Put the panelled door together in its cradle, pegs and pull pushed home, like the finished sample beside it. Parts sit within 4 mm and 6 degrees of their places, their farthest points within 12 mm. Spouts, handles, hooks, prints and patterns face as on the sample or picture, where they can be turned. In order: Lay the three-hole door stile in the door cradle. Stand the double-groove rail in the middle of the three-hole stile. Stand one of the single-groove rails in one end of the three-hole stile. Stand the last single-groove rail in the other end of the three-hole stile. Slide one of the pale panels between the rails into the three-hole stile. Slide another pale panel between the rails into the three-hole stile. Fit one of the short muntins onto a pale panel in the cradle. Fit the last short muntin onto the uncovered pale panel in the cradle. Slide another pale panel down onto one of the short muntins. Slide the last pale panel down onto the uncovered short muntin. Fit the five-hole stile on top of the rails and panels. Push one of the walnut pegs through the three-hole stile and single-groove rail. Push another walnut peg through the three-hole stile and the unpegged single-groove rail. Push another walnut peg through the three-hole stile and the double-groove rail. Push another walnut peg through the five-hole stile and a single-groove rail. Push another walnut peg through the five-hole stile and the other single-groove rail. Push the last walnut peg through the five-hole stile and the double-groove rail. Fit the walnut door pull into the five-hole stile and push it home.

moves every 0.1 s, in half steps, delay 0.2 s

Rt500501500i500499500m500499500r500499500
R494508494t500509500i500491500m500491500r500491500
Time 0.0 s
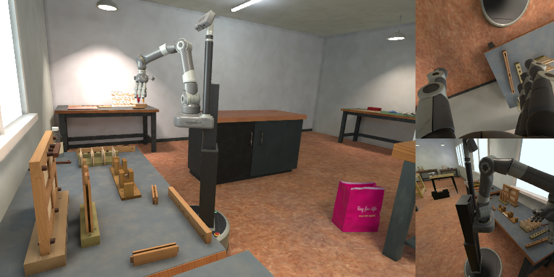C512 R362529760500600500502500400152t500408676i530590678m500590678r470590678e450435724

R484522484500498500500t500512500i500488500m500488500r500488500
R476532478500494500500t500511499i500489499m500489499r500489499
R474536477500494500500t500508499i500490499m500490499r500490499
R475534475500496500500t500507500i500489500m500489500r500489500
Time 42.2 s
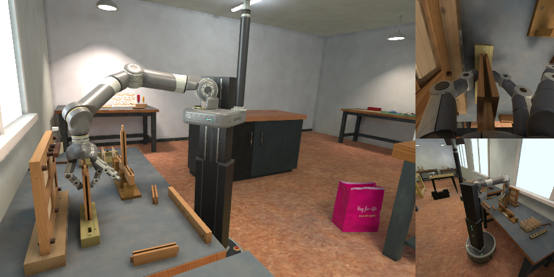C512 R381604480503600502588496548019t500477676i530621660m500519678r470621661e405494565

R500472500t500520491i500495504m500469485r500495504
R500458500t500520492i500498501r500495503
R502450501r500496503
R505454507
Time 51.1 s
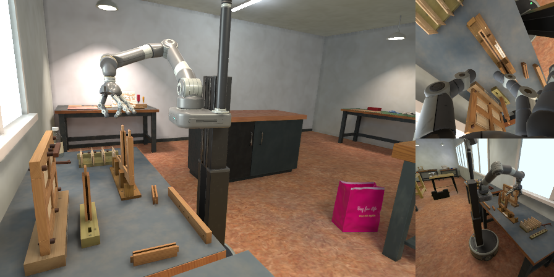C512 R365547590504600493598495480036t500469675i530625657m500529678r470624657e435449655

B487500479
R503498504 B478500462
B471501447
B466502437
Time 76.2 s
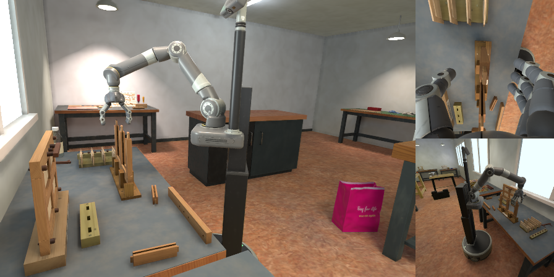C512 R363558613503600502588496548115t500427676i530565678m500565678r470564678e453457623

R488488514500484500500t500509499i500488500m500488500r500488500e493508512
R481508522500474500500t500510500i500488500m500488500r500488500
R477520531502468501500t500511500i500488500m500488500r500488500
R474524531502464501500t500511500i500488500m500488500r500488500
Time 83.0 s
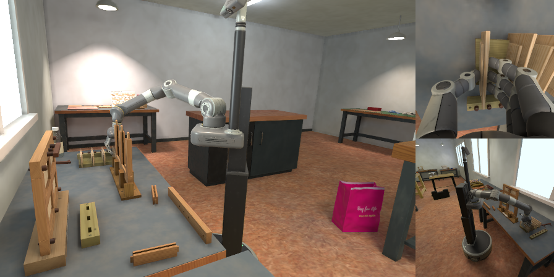C512 R339621656487599493413485453010t500480675i530513678m500514678r470514677e437511663

R500472500
R500464500e509486505
R501460498e510482503
R500452496
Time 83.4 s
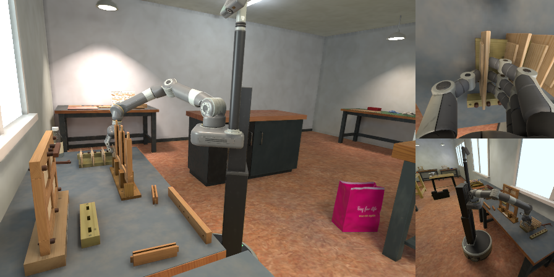C512 R339618656487599493413485453009t500481675i530513678m500514678r470514677e438509663

R498440487
R492430464
R488426439
R484428421
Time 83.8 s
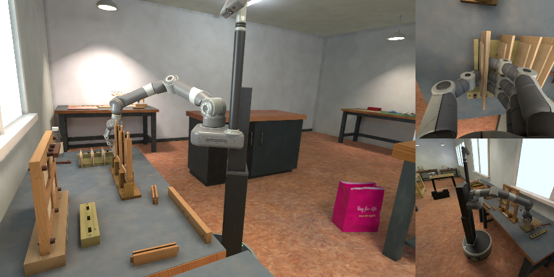C512 R339605654487599493413485453009t500481675i530513678m500514678r470514677e440503662

R482432415e490466465
R482434415
R482438415
R485440410
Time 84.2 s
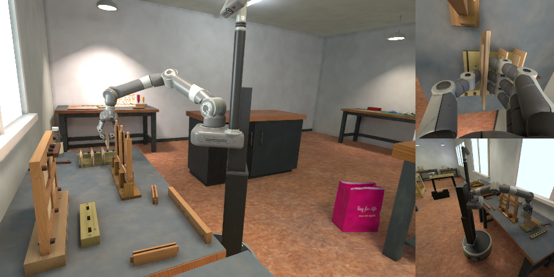C512 R335590637487599493413485453009t500481675i530513678m500514678r470514677e438493655

R491442408
R502442408e496472461
R514444407
R524446410
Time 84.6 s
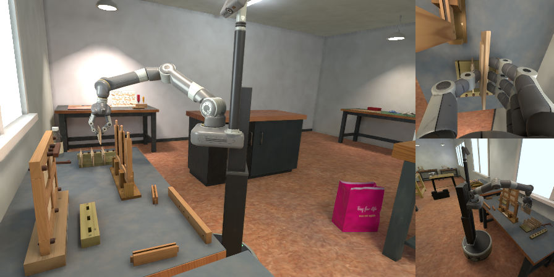C512 R332576617487599493413485453009t500481675i530513678m500514678r470514677e435486645

R534450412
R545454413
R555456416e526456482
R563458422
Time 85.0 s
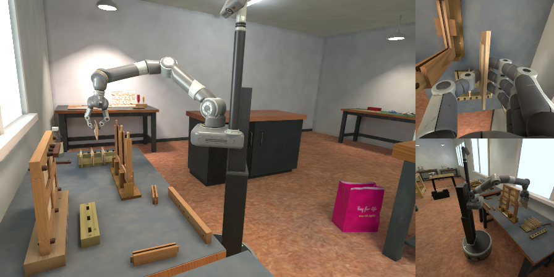C512 R339565596487599493413485453009t500481675i530513678m500514678r470514677e437478637

R567458427
R571460427498498499500
R575462429
R577462433e540460481
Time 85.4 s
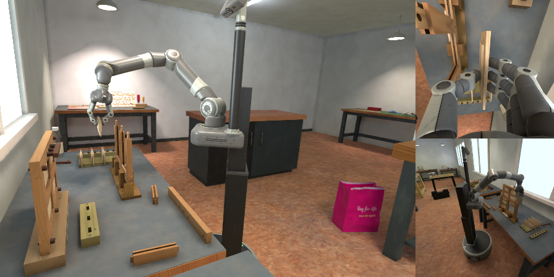C512 R353555579487599493413485453009t500481675i530513678m500514678r470514677e444467632

R578462436e542464482
R579464438e543462480
R581466439e546462477
R583468447e552464480
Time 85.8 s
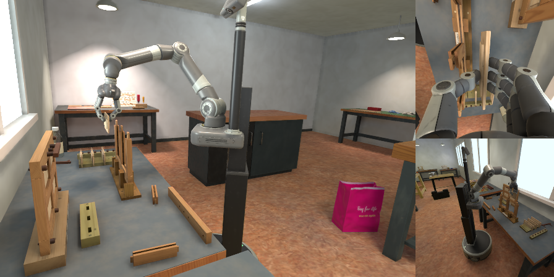C512 R368548566486599493413485452009t500481675i530513678m500514678r470514677e454457628

R582472458e554466484
R567480473e545474488
R547488485
R523494495
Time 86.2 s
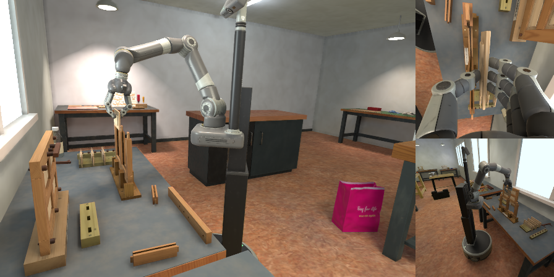C512 R388541553486599493414485452009t500481675i530513678m500514678r470514677e467448623

hold
R500500500
hold
R502500501501500498500
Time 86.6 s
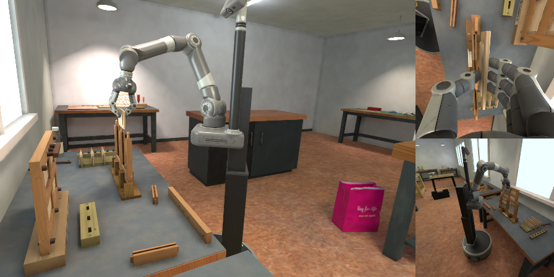C512 R393540552487599493413485452009t500481675i530513678m500514678r470514677e472446622

R509504505502500496500
R516510509502502496500
R514514508
R507518504
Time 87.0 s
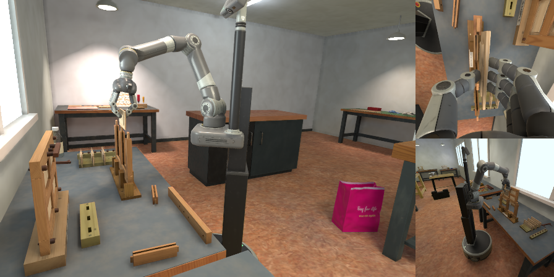C512 R394540552489599493413487452009t500481675i530513678m500514678r470514677e471446622

R500522500
R498524499
R500524500
R502524501
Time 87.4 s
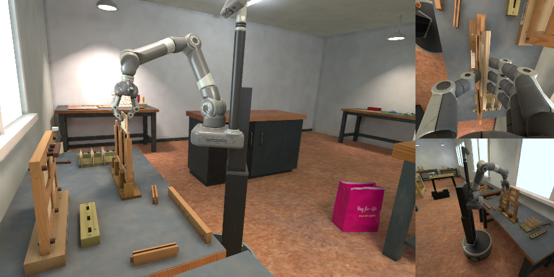C512 R396545553489599494413487453009t500481675i530513678m500514678r470514677e471446622

R502522501
R500520500
R500518500
R500514500
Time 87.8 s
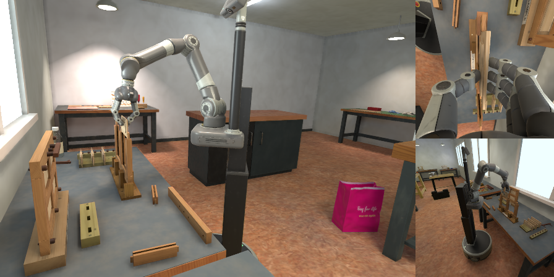C512 R396550553489599494413487453009t500481675i530513678m500514678r470514677e469447622

R500508500
hold
hold
hold
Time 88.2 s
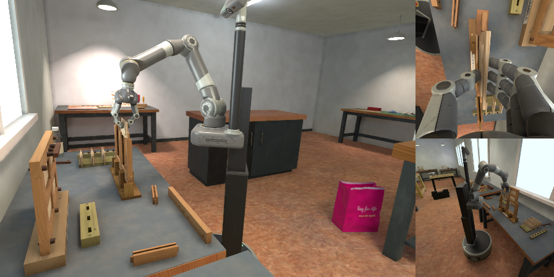C512 R396553553489599494413487453009t500481675i530513678m500514678r470514677e468448623

R500520500e485510508
R500544500e473516508
R500558500
R500562500
R503566499
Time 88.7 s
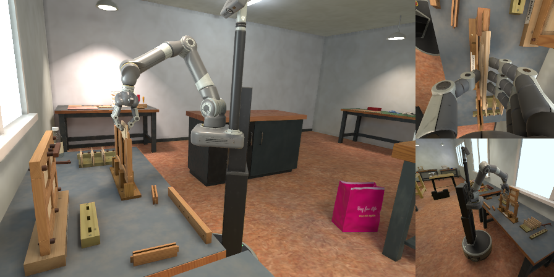C512 R396558553489599494413487453009t500481675i530513678m500514678r470514677e464450624

R500566500
R500566500
R501564498
R503564499e462526498
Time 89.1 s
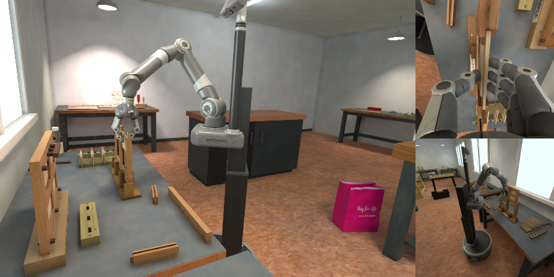C512 R396571553489599494413488453009t500481675i530513678m500514678r470514677e457454623

R502564501
R500558500
R500548500
R502534501
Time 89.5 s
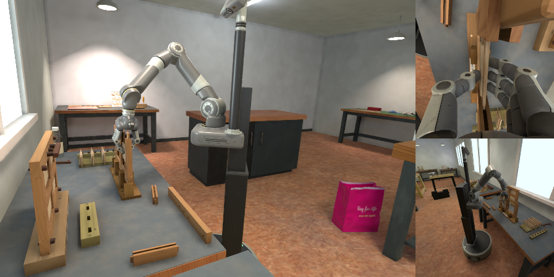C512 R396588552489599494413488453009t500481675i530513678m500514678r470514677e448459621

R502522501
R500514500
R500512500
hold
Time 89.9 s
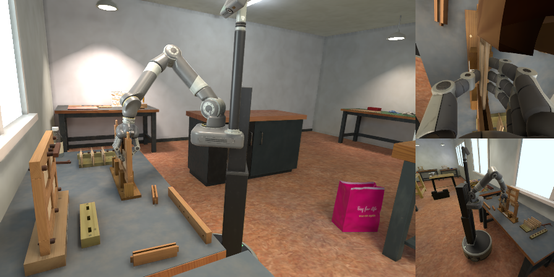C512 R396596552489599494413487453009t500481675i530513678m500514678r470514677e444463619

hold
R500502500
hold
Rt500515494i500492497m500493497r500493498
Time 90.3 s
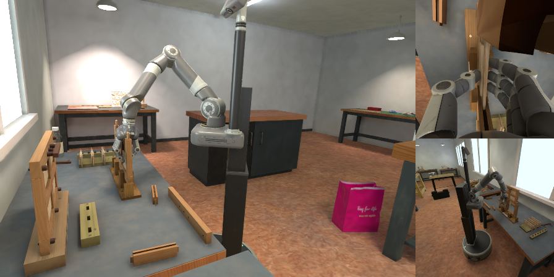C512 R396598552489599494413487453009t500481675i530513678m500514678r470514677e443463619

Rt500505498i500497499m500498499r500498499
R500500500t500499500i500501500m500501500r500501500
Rt500498500i500502500m500502500r500502500
R500496500t500497500i500503500m500503500r500503500
R502474501t500496500i500504500m500504500r500504500
R502446501
R500422500t500498500i500505500m500505500r500504500e541472517
R500408500i500504500r500503500
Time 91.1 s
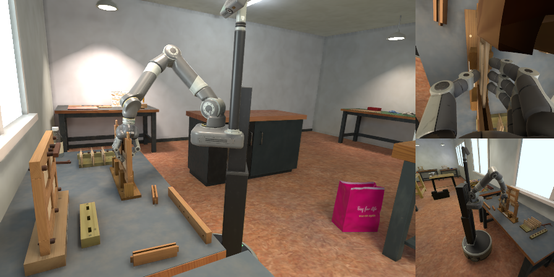C512 R396595552489599494413487453016t500478675i530517678m500517678r470517678e445462619

R499402502r500503500
R500400500i500502500
R501402498e548472508
R498406499t500498500i500503500m500503500r500503500
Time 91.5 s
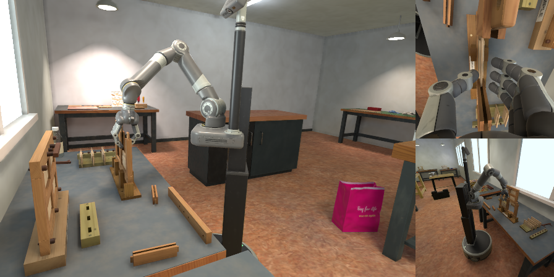C512 R396576553488599494413487453023t500476675i530521678m500522678r470521678e456454622

R496424503
R492442507t500498501
R474456522
R453466540
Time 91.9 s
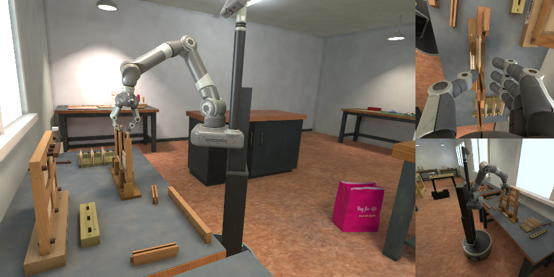C512 R396557552488599494413487453025t500475675i530523678m500523678r470523678e466448623

R435476558
R424486568
R420496572e463530535
R420504572
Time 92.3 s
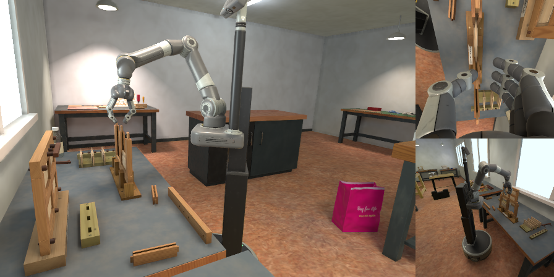C512 R389548559489599494413487453028t500473676i530525678m500525678r470525678e466449626

R419510574
R421514573
R423518574
R425522575499500502500
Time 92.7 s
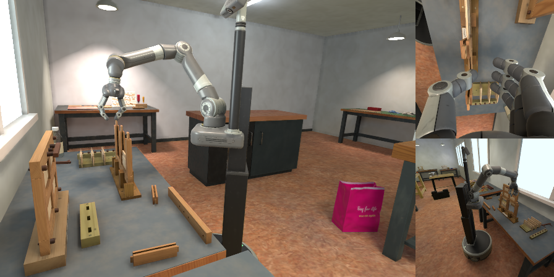C512 R368548577490599493413488453028t500473676i530525678m500525678r470525678e457456632

R427526576e462546525
R429532575501500503500e460550524
R434538576
R440544577
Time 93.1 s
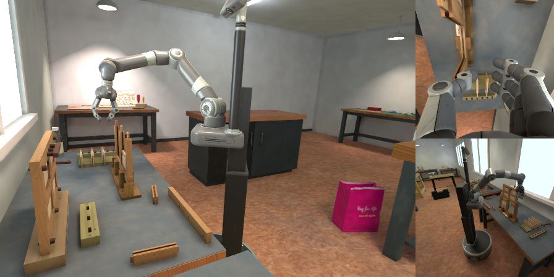C512 R352553594490599493413487453028t500473676i530525678m500525678r470525678e448466637

R447552576
R454560575501500503500
R461566577
R468570576e479556530
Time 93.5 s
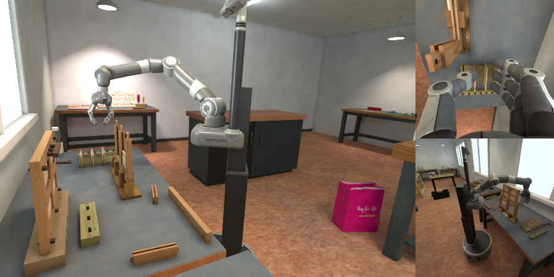C512 R339561609489599493413487453028t500473676i530525678m500525678r470525678e440478641

R474574573
R476578573
R478578570501500503500
R480578566
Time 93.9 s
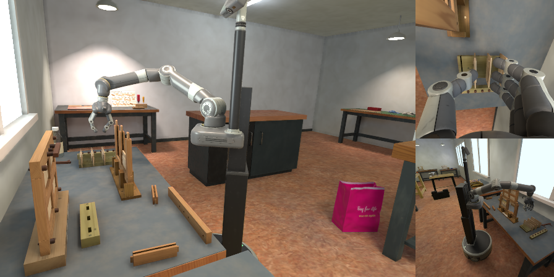C512 R331579628489599493413487452028t500473676i530525678m500525678r470525678e434490647

R482580563
R485580553
R491566534e490552510
R495546513
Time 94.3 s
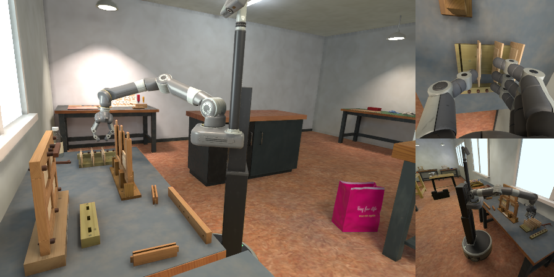C512 R326597644488599493413486452028t500473676i530525678m500525678r470525678e430504650

R498522504
R500506500
hold
hold
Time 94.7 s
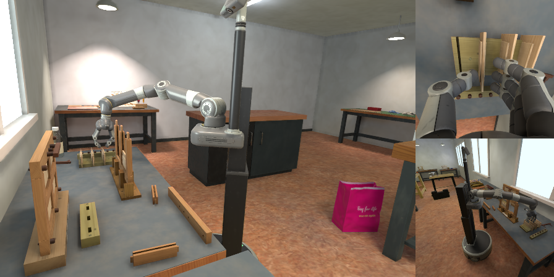C512 R324608648488599493413486452028t500473676i530525678m500525678r470525678e428513651

hold
hold
R500518500499500502500
R499536502
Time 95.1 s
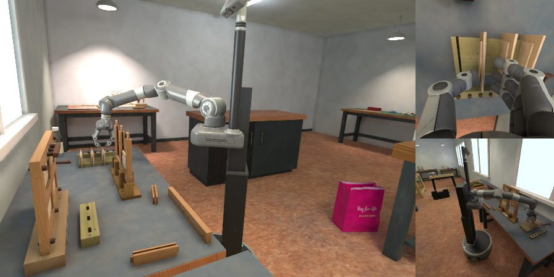C512 R325608648488599493413486452028t500473676i530525678m500525678r470525678e428512651

R499544502
R498542499t500505500i500496500m500496500r500496500
R501538498i500495500
R503534499t500506500i500495500m500496500r500496500
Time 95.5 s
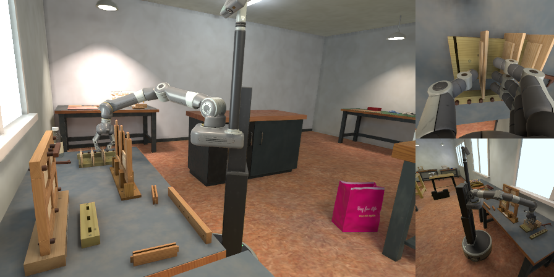C512 R324615649487599493413485452028t500474676i530525678m500525678r470525678e427516652

R500518500t500506500i500495500m500496500r500496500
Rt500505500i500495500m500496500r500496500
Rt500506500i500495500m500496500r500496500
Rt500506500i500495500m500496500r500496500
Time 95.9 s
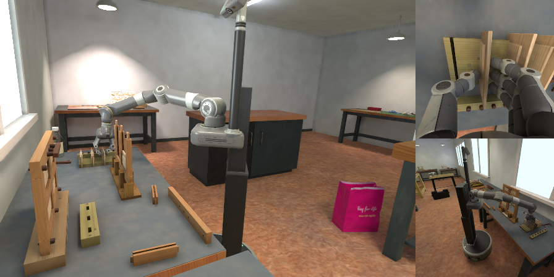C512 R324621648487599493413485452016t500480676i530519678m500520678r470520678e426520651

Rt500500499i500500499m500495500r500495500
Rt500505498i500497499m500498500r500498500
Rt500513494i500493497m500495498r500495498
Rt500521490i500489496m500492496r500493496
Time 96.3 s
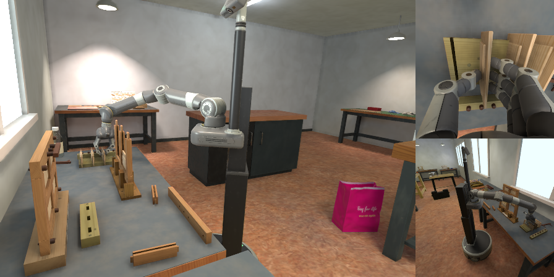C512 R324621648487599493413485452012t500481677i530517678m500516678r470517678e426520651

Rt500522490i500489496m500491496r500491496
R500498500i500489496m500490496r500490496
R500486500
R500474500i500488496
